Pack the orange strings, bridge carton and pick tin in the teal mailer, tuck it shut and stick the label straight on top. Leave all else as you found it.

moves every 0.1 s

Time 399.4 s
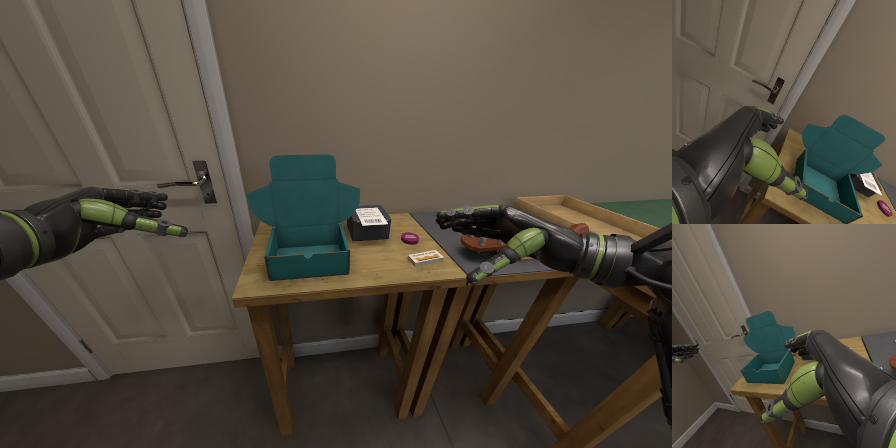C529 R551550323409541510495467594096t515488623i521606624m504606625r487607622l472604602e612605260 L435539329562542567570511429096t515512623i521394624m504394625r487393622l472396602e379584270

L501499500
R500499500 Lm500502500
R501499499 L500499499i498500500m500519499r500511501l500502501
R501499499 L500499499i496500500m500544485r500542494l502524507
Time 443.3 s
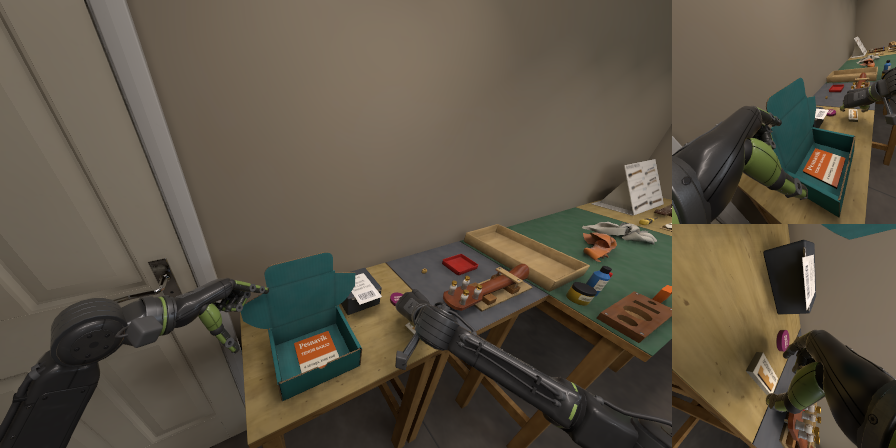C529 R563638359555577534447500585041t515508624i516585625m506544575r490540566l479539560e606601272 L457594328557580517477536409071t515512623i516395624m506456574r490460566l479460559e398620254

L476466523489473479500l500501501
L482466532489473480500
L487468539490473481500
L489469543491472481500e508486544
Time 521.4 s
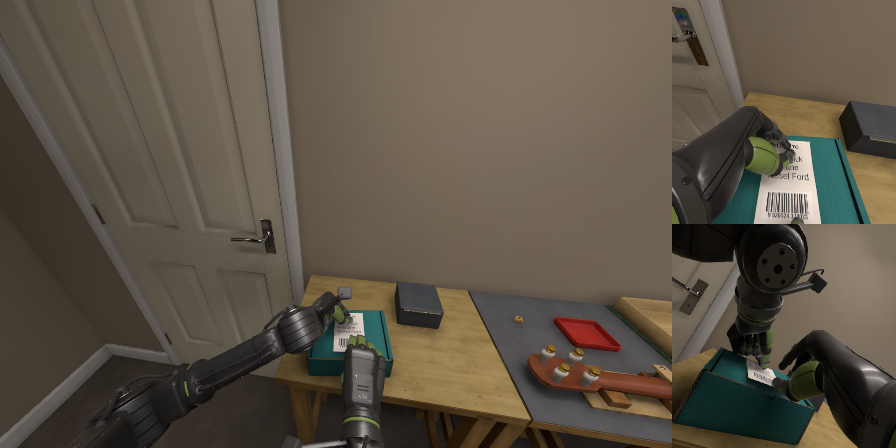C529 R513623326503560580515421559005t515532625i516561626m506544574r490540566l478540559e584623266 L509627353560577520531501405000t518461623i517447624m506456570r491460561l479461556e421614292

R523494489503496500500 L501492497t498503501i499495501m500500502r500500502l500500502
R537491484505495500500 L501488490t498506502i499493502l500500503
R548489483506493500500e560473477 L500489481t499506501i499494501m500500502l500500503
R553490491507492500500e565461474 L500497477m500500502r500500502
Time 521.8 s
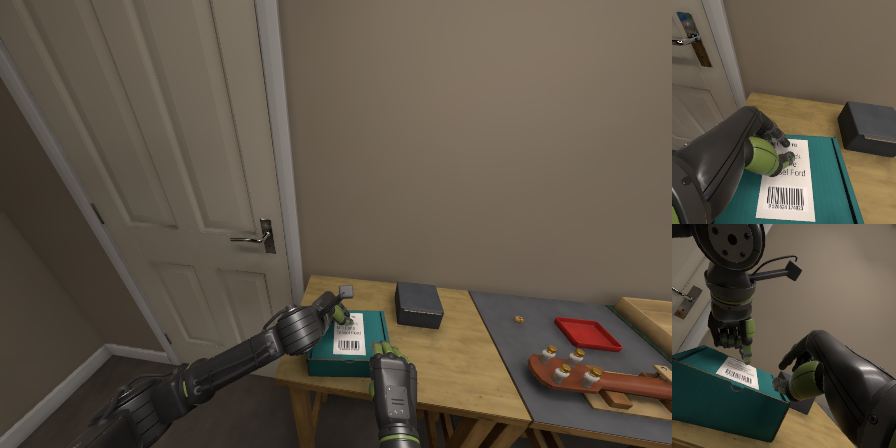C529 R527619320497555583510417555005t515532625i516561626m506544574r490540566l478540559e602617258 L509624349559578520532500405002t515465624i516441625m507456572r491460563l479461558e421614291

R554492503507492500500e561454471 L500504478m500500502l500500502
R555495511506492500500e552452469 L499510486r500500502l500500501
R553496514506493500500e542454469 L499513495m500500501
R543497512505494499500 L500509499
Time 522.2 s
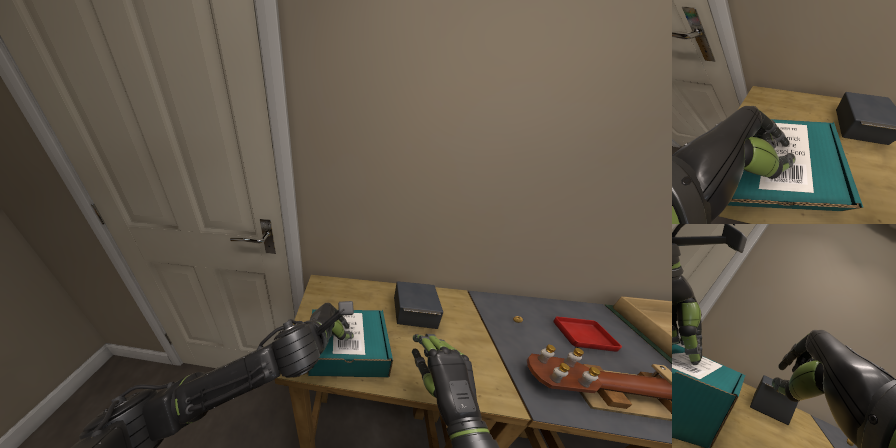C529 R550616324487547587504412548005t515532625i516561626m506544574r490540566l478540559e624597245 L509627343560578520532501405004t515467624i516440625m507456574r491460565l479461560e419617289

R531498508504495499500
R516499505
R505499502 L500505499
Li499498500
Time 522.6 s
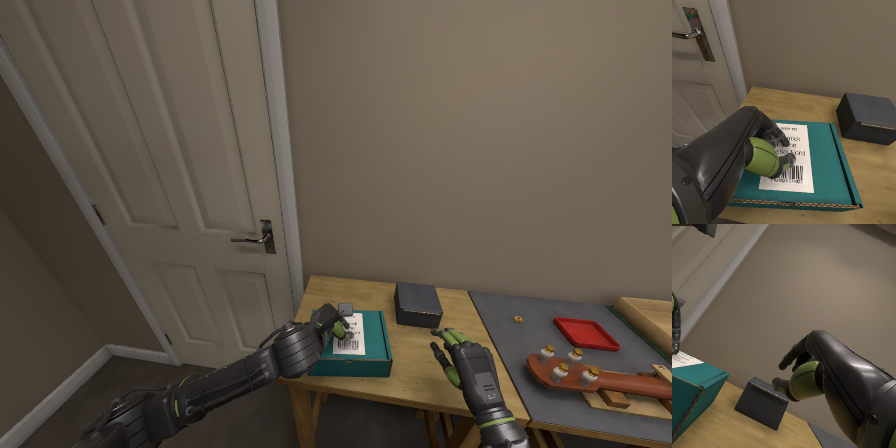C529 R559616327483544588502411545005t515532625i516561626m506544574r490540566l478540559e629591240 L509627344560578521532501405004t516467624i516440625m507456574r491460566l479461560e419617289

hold
Li499498501
hold
Lt499497500i500501500
R498499500 Lt500494498i501505498m500500497r499499498l500500498
Lt500495499i501503499r500500497
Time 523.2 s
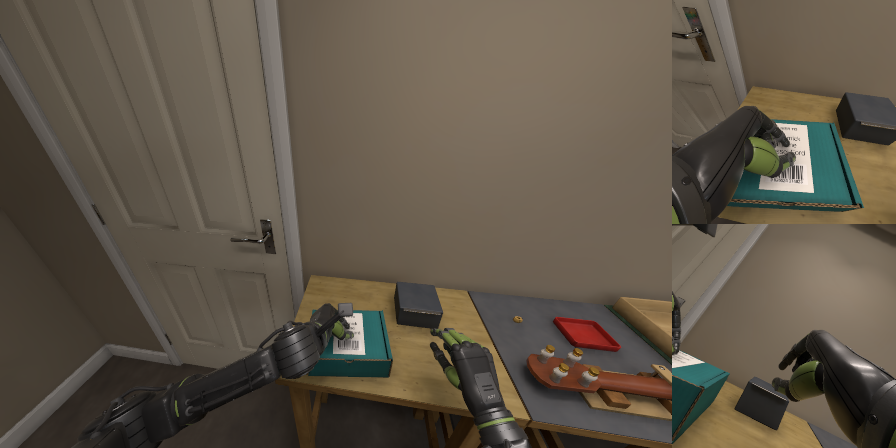C529 R558616327483544588502411545005t515532625i516561626m506544574r490540566l478540559e629591240 L509627343560578521532501405000t517464624i516442624m507456572r490460565l479461559e419617288

Lt499498499i500502499m500500497l501500497
R499498499 Lm500500497r500500497l501499498
Li499499501l500499498
L499500499m500500499r499499499l500499499
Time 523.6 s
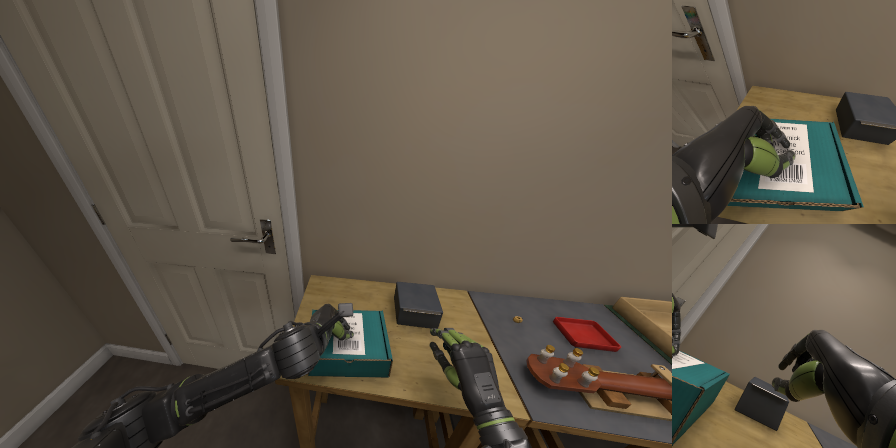C529 R558616327483544588502411545005t515532625i516561626m506544574r490540566l478540559e629591240 L509627343560578520532501405000t517463623i517444624m507456569r490460562l479460556e419617288

L499494499t498503501i499496501m500500502r500500502l500500501
L499490494t499505501i499494501m500501504r500500504l500501503
R499499499 L499489486t499505501r500500504
L499494479m499500502r500500502l500501502e498501498
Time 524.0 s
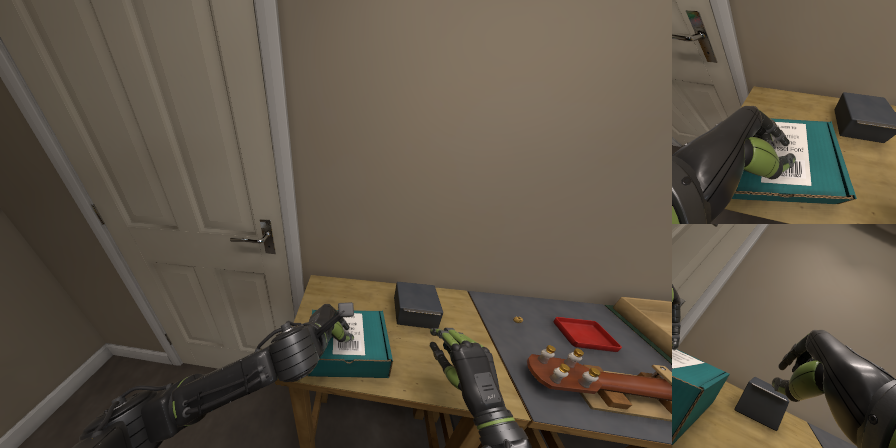C529 R558616327483544588502411545005t515532625i516561626m506544574r490540566l478540559e628591240 L509625340559578520532500405005t515467624i516439625m507457573r490460565l478461558e419617288

L499501477m499500502r500500501e497503495
L499507482t500501500m500500501
L499512491m500500501
L499511497
